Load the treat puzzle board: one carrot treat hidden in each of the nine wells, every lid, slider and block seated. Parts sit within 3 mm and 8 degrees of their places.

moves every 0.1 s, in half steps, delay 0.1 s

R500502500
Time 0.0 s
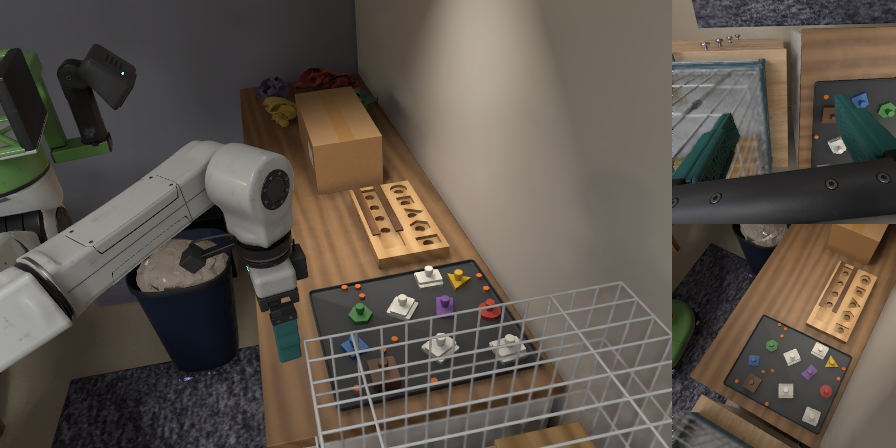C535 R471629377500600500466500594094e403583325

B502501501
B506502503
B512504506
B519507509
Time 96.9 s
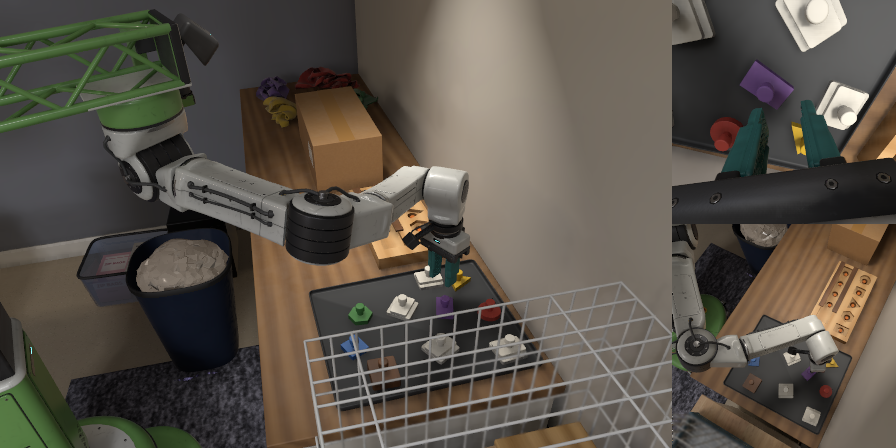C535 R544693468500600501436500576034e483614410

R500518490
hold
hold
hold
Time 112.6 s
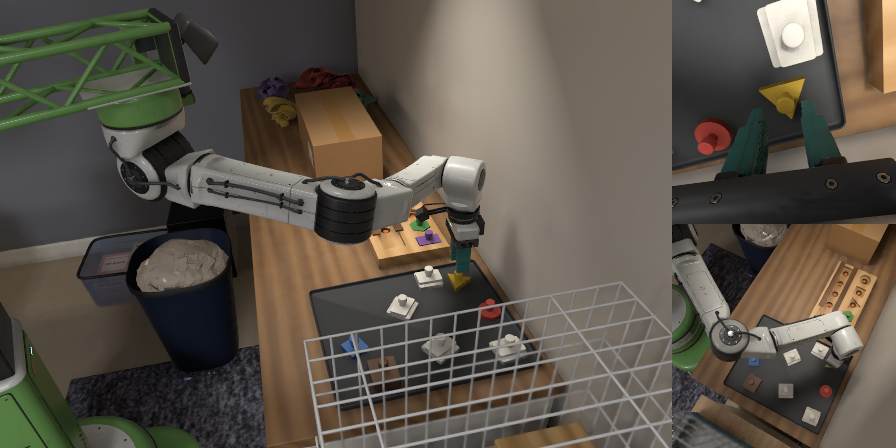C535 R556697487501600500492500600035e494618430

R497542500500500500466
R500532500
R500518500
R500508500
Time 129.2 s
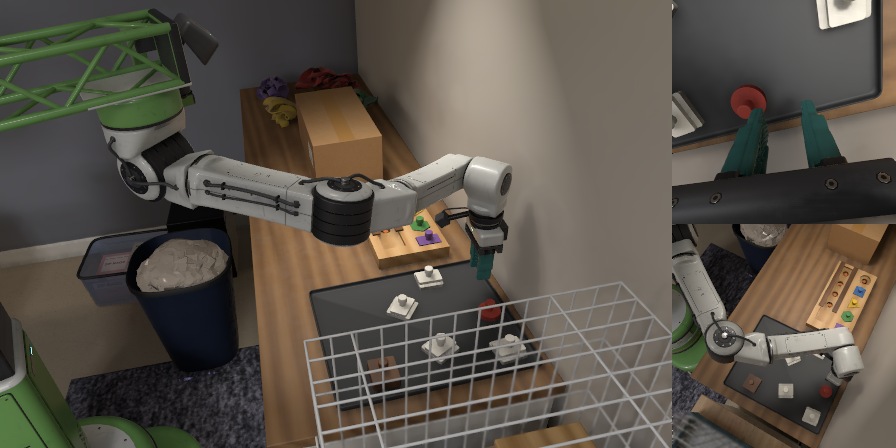C535 R565691471500600500489500599035e493616427

R516528446498498499500
R510526472
R503518490
hold
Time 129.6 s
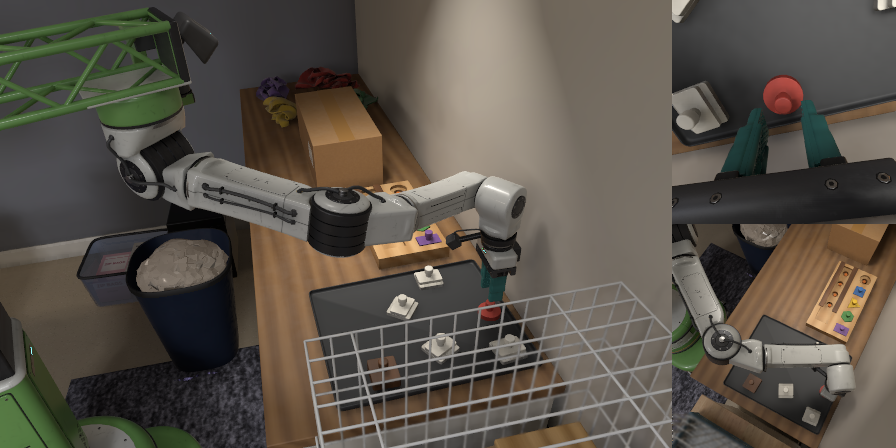C535 R568696461500600500487500599035e491620425

hold
R500516500
R501532498
R500542500
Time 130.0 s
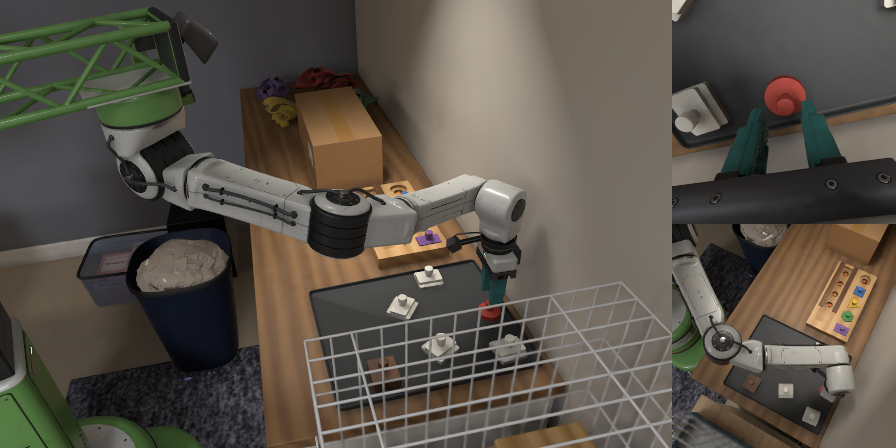C535 R568699461501600500487500599035e491622426

R499540502500500500466e505512509
R500530500
R500518500
R500508500
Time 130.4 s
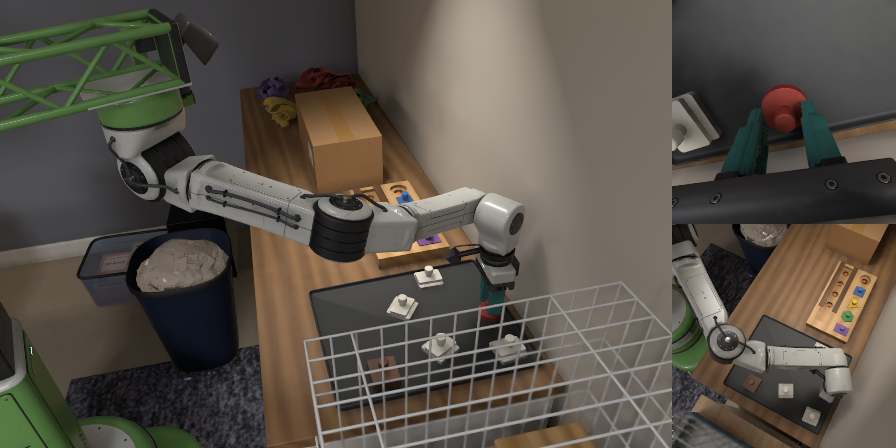C535 R568705461500600500487500599035e492624427

hold
hold
hold
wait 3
R500486500
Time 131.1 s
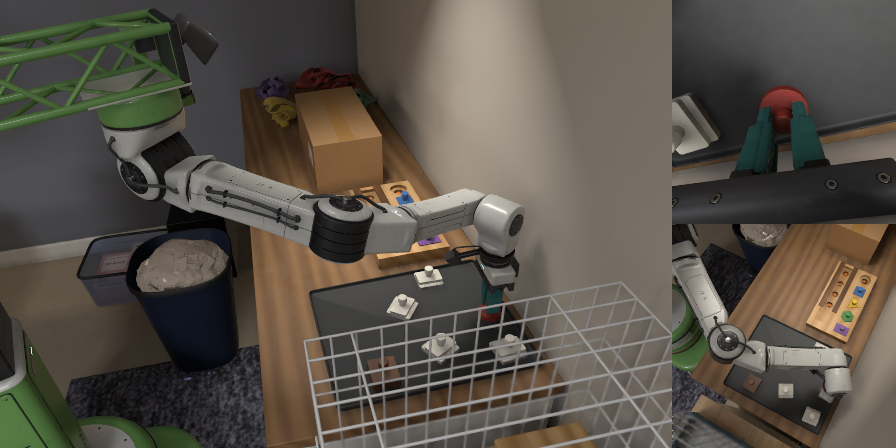C535 R568706461501600500487500599019e492625428

R498466506
R492448529
R483440556
R475444581e510462510
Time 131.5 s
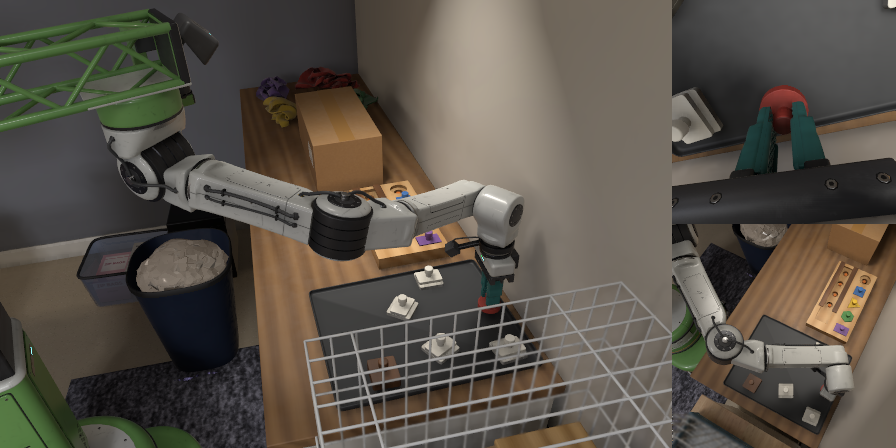C535 R567699463501600500488500599019e492621426

R471454592e513464521
R468466598e517472532
R469470601e518478538
R469474604e517480542
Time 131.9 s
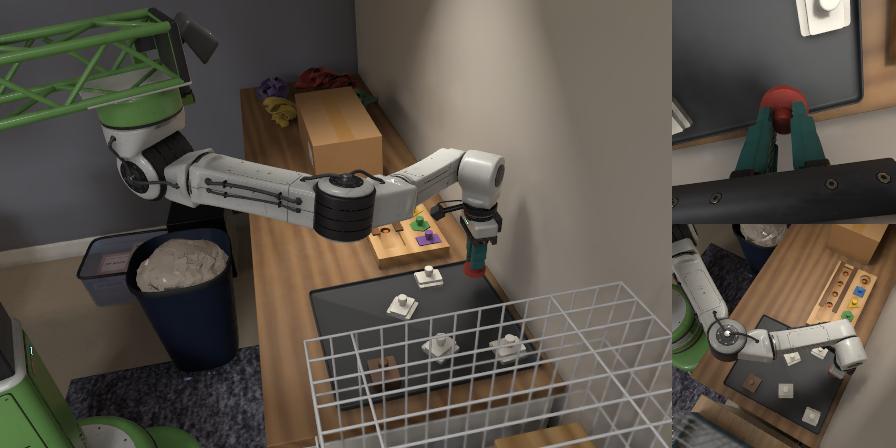C535 R561688484501600500487500599019e495614432

R468478605e518484548
R468482605e517488552
R468486605e517492561
R468488605e515490564
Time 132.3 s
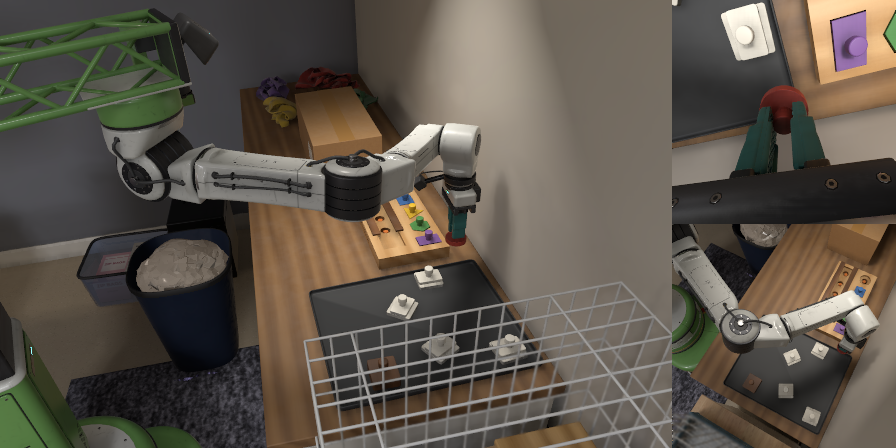C535 R555683503501600500488500599019e498612440

R468488605e514488568
R468494605e510496570
R468494605e509500577
R468496605e505494582
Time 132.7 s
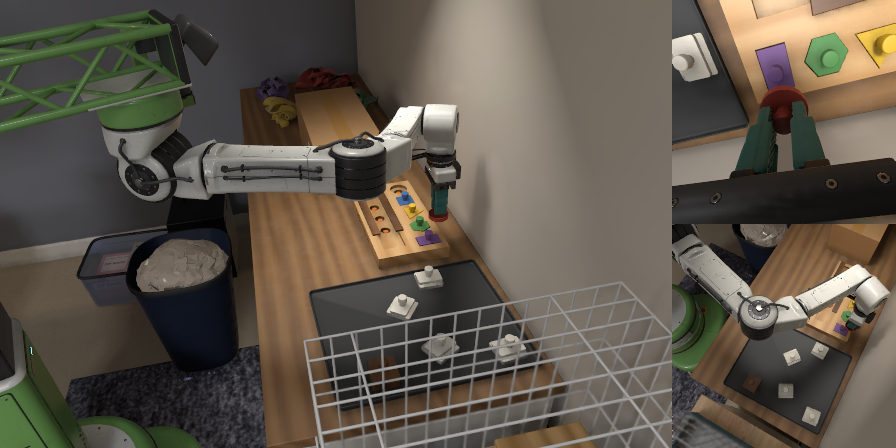C535 R548681526500600500487500599019e501611455

R468502605e501502584
R469500607e498500591
R466506607e492504595
R466506607e485502591
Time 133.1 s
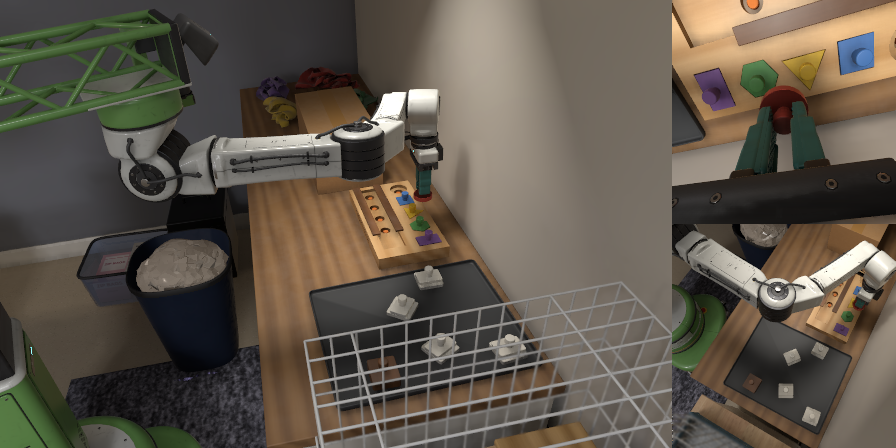C535 R540680551500600499487501599019e500612478

R466516604e479508594
R469522604e473512602
R470526602e465514603
R473538586e462522593
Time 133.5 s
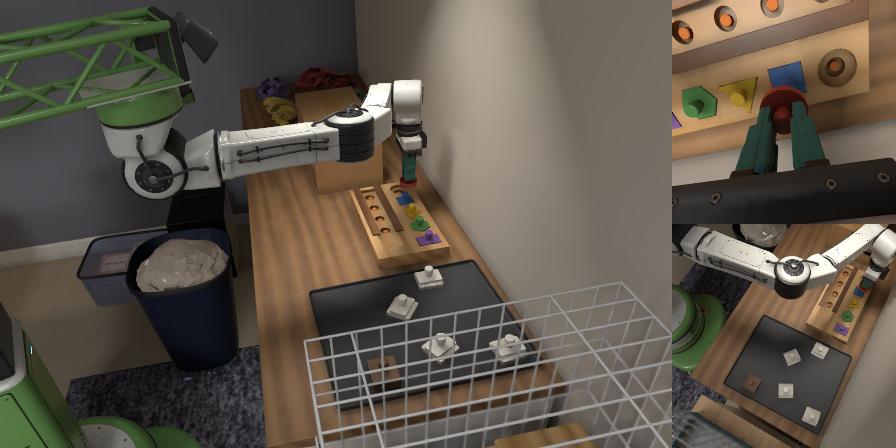C535 R533684573500600500487500599019e494615500

R479544566e462524572
R488546537e475522547
R496538515
R500522503
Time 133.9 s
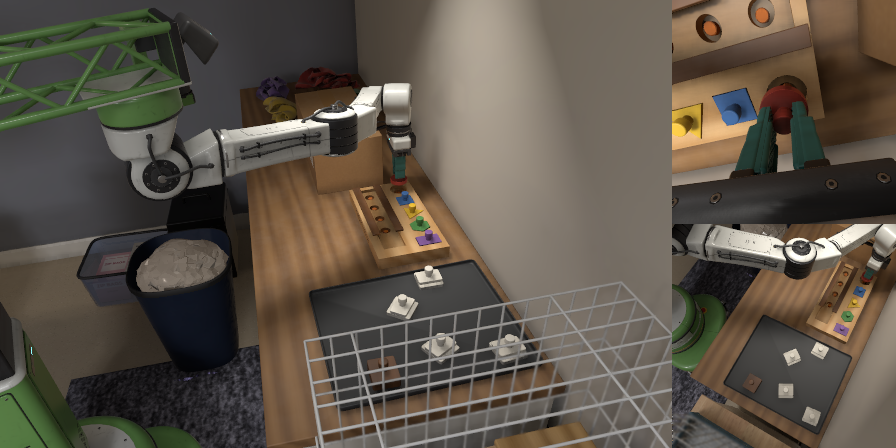C535 R530691585500600500487500599019e489619511

hold
R500502500
hold
hold
R500504500
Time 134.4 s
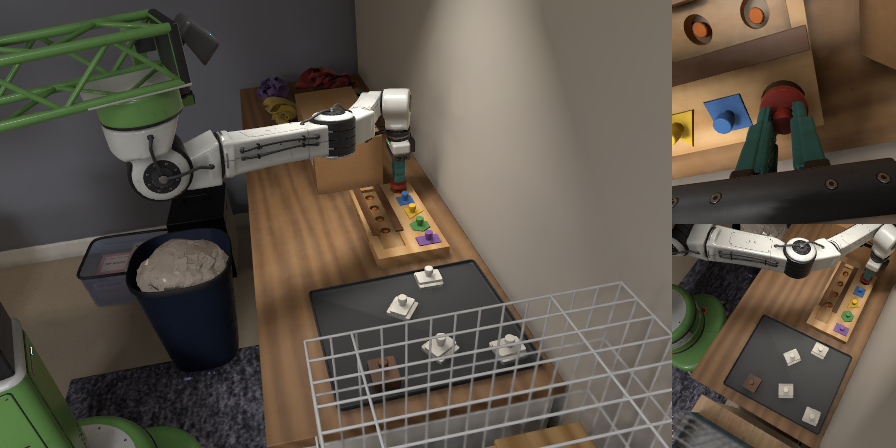C535 R530694585500600500487500599019e488621511

R500508500
R500512500500498500500
R500514500
R500514500
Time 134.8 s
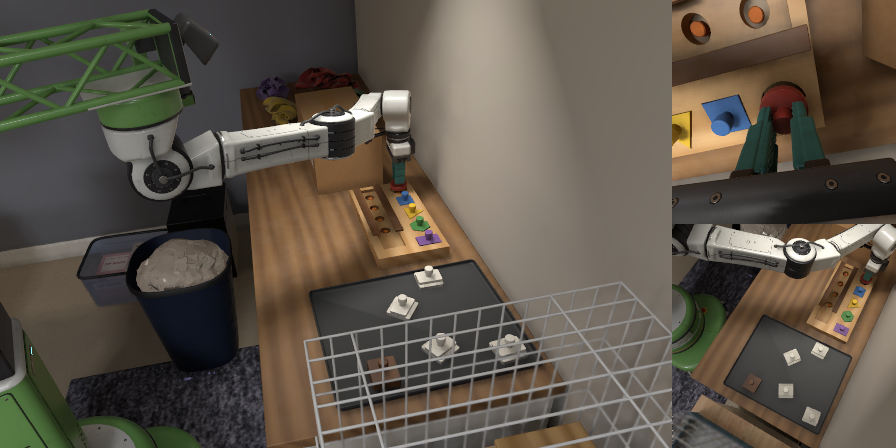C535 R530696585500600500487500599019e487622512

R498512499
R498512499
R500514500
R500514500
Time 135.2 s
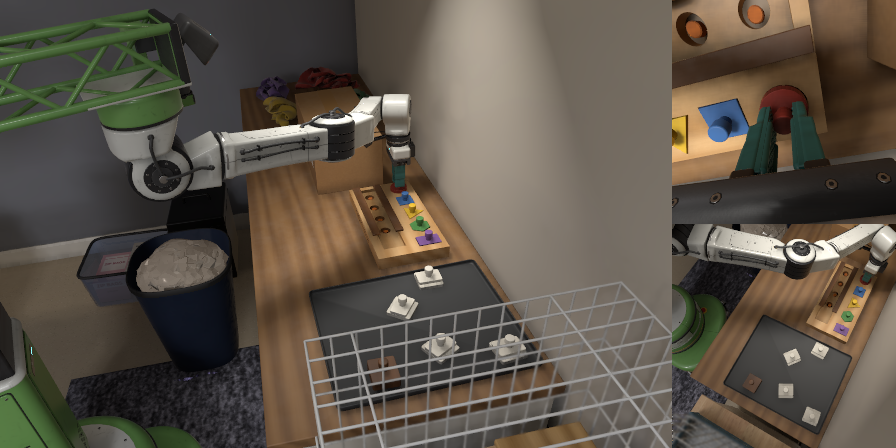C535 R530699585500600500487500599019e487624512

R500510500
R500506500500500500512
R500504500
hold
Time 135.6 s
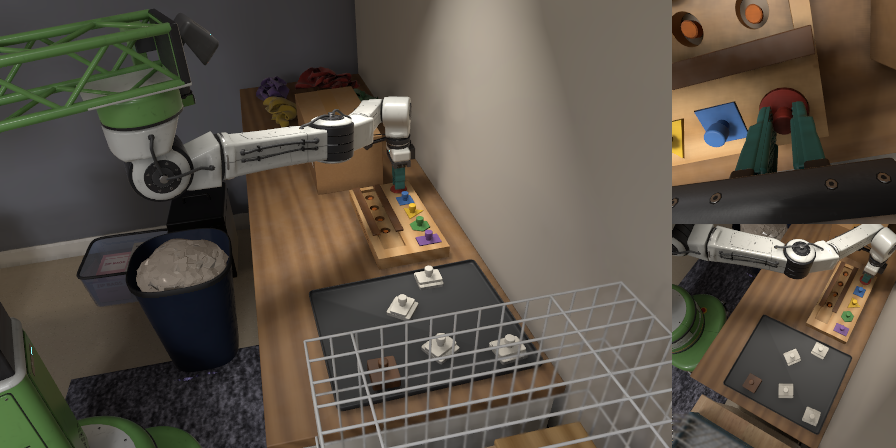C535 R530700585500600500486500599019e487624513

hold
hold
hold
hold
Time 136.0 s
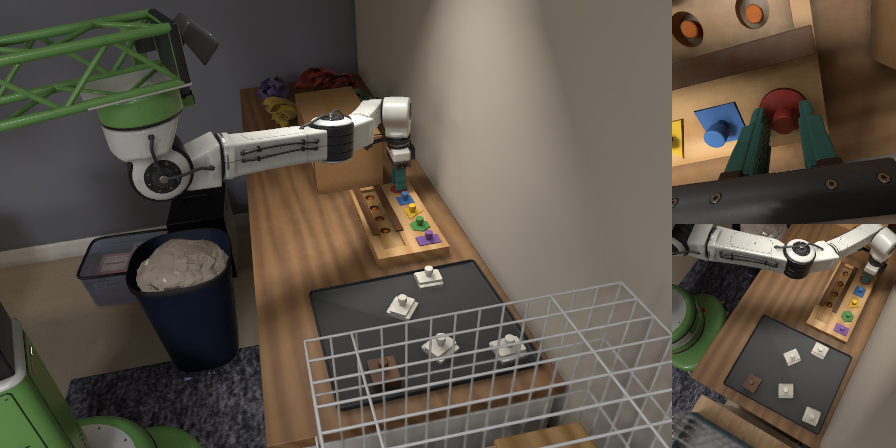C535 R530700585500600500486500599031e487625513

hold
R500486500
R500470500502502501500
R491464498503512505500
R483468496507520511500
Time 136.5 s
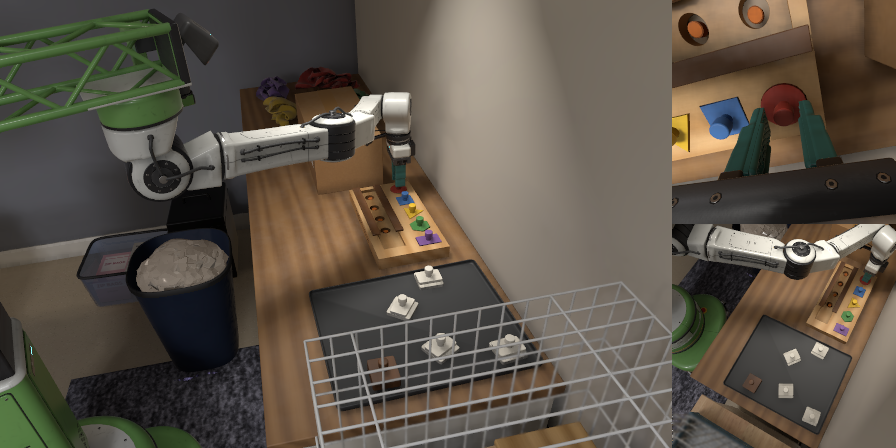C535 R529696585500600500488500599031e488623512

R480478496510528513500e520484462
R481490498511530515500e518490463
R481498498513532516500
R481500498512532517500
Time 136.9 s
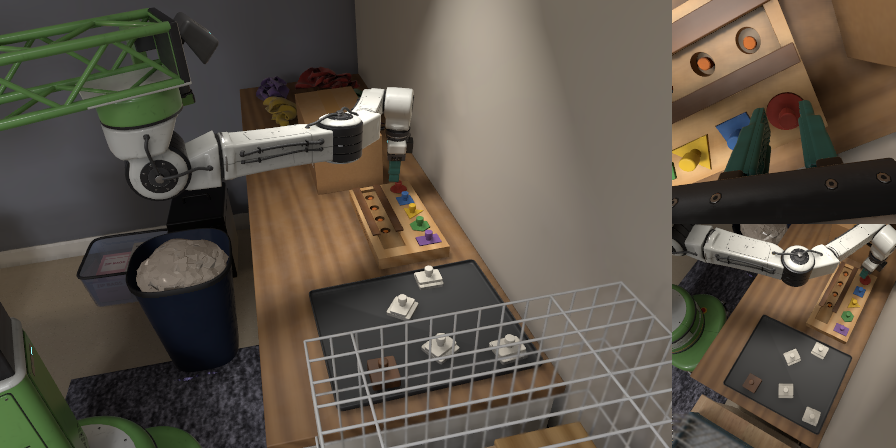C535 R525691584490599510512491599031e492621503

R481498498512532517500
R483500499511532515500
R484500497511534515500
R483502499512532517500
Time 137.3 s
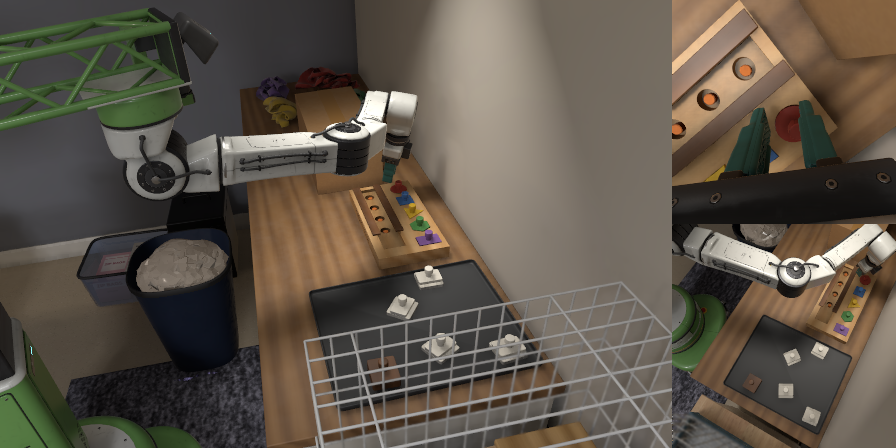C535 R522691584483597520533487593031e495623497

R483500499512532517500e510510456
R483502499513532516470e511510455
R483502499513532516500
R484502497513532516500
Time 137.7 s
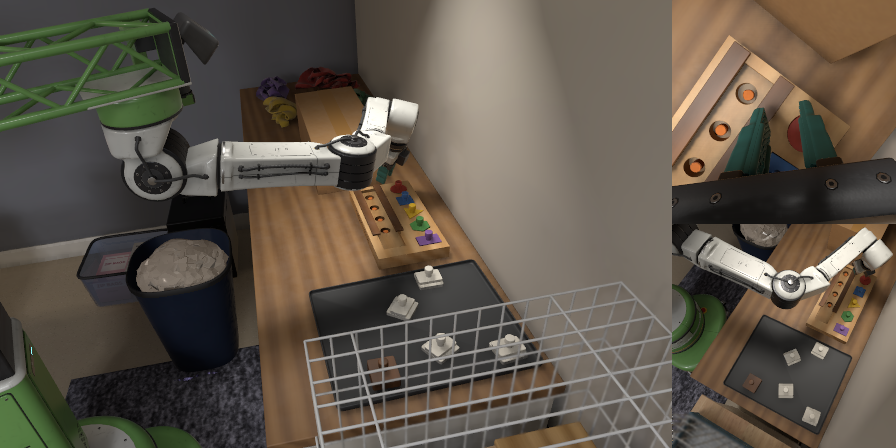C535 R518691584478592533556484581031e497626488

R486502499511532515500
R486504499511532515500
R486502499512532517500
R486502499512532517500e498518455
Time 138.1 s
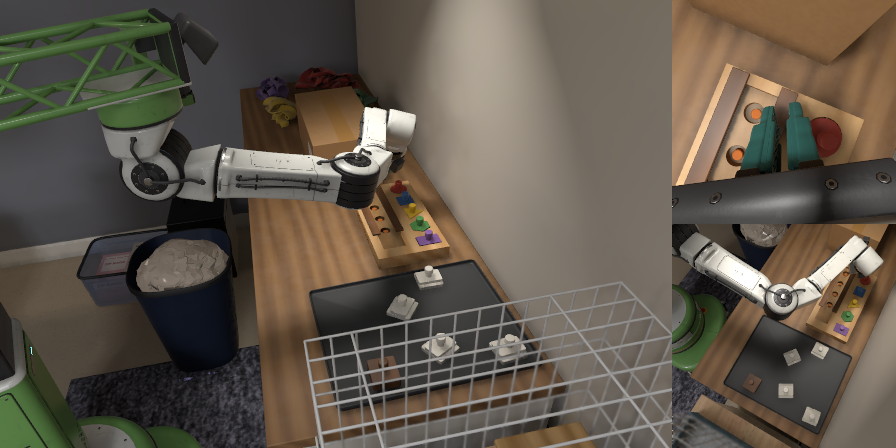C535 R515691584478586545575485564008e497631478

R486504499511532515500
R486506499511532515500
R486506499513532516500
R488504498513532516500
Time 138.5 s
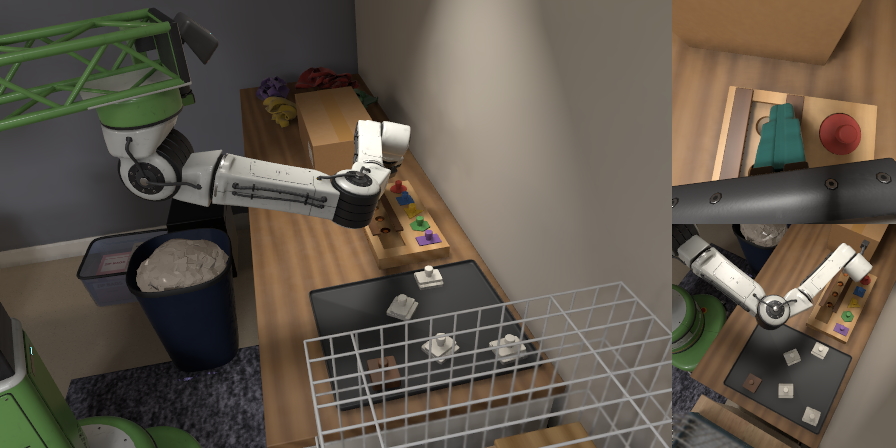C535 R512691583480579558589491544000e497637469

R484508497511532515500
R483512496511530515500e486532463
R483518496508524512500
R488522495506516508500
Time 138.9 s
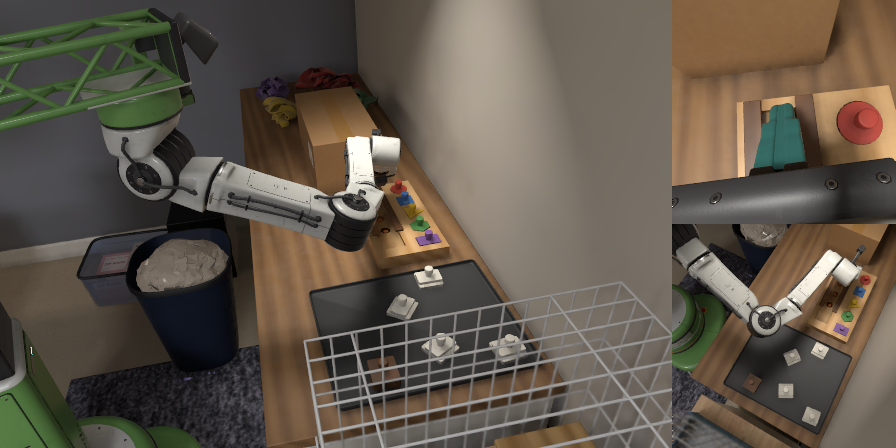C535 R509693583486572568598498522000e494644461

R491518498
hold
hold
R500516500
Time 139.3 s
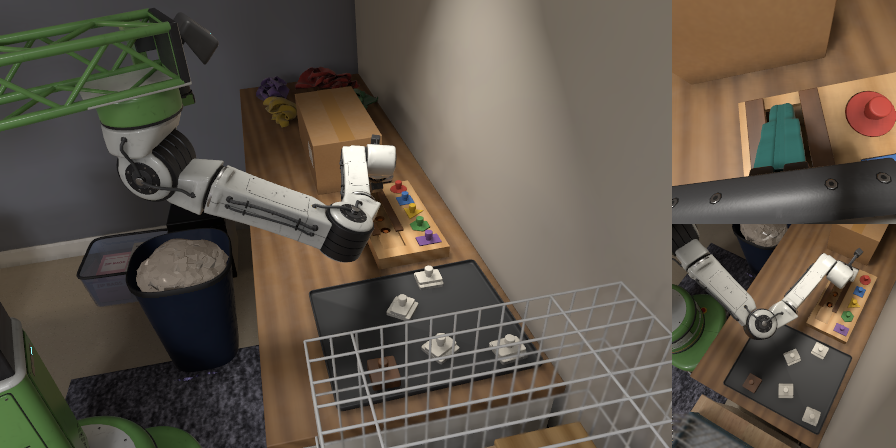C535 R508695582488571570599500517000e492649459

R500528500
R497532500
R500528500
R500522500
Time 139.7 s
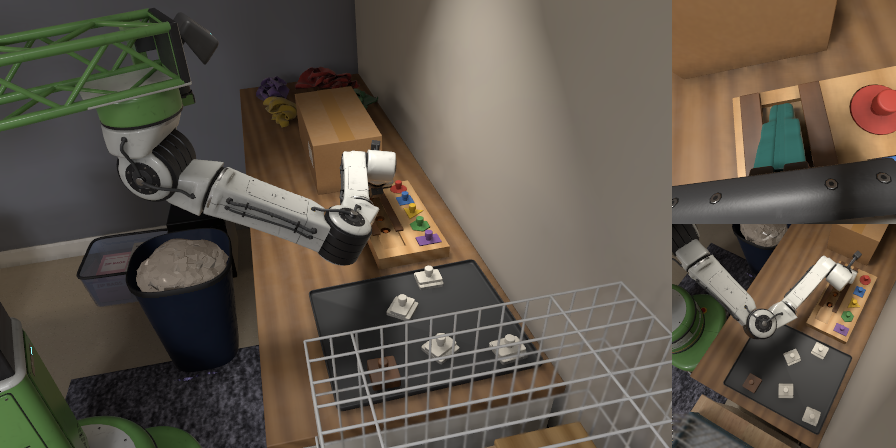C535 R508701582488571569598500517000e490652460

R500518500e500498500
R500512500
R500508500
hold
